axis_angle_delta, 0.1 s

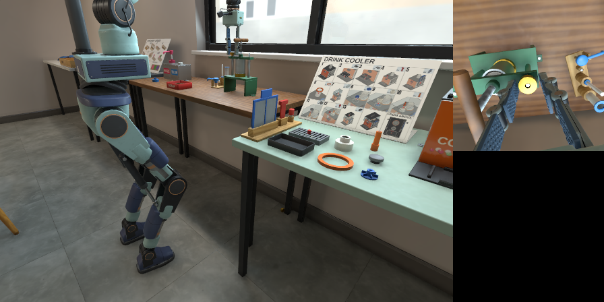R 615 66 999, 0 0 -100, -28 96 0, 38. Base. Camera -201 -1029 1036, 53 74 -42, 82 -58 0

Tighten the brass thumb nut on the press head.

position: 0.0 0.0 0.0; rotation: 0.00 0.00 1.00 26.0
